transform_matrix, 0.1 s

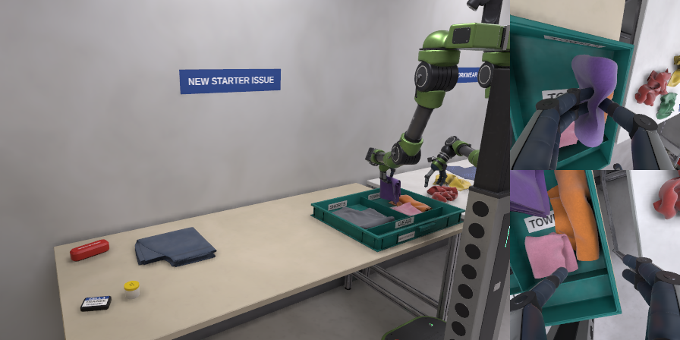R 343 -272 173, 15 0 -99, -15 -99 -2, 79, tips 0 -49 146, 12 47 147, -12 47 147. L 537 -147 163, 6 -46 -89, -1 -89 46, 4, tips 0 11 143, 12 -9 145, -12 -11 145. Base. Camera -830 1571 815, 83 -49 -28, -51 -86 0
right matrix: 0.976 -0.154 0.154 0.343 -0.156 -0.988 -0.002 -0.272 0.153 -0.023 -0.988 0.173; gripper: 0.079; thumb: 0.000 -0.049 0.146; index: 0.012 0.047 0.147; middle: -0.012 0.047 0.147
left matrix: 0.998 -0.009 0.057 0.537 0.018 -0.890 -0.456 -0.147 0.055 0.456 -0.888 0.163; gripper: 0.004; thumb: 0.000 0.011 0.143; index: 0.012 -0.009 0.145; middle: -0.012 -0.011 0.145
base: 0.000 0.000 0.000

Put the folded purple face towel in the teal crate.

left matrix: 0.999 -0.011 0.042 0.537 0.013 -0.844 -0.537 -0.145 0.041 0.537 -0.843 0.139; gripper: 0.000; thumb: 0.000 -0.004 0.135; index: 0.012 0.001 0.140; middle: -0.012 0.002 0.140
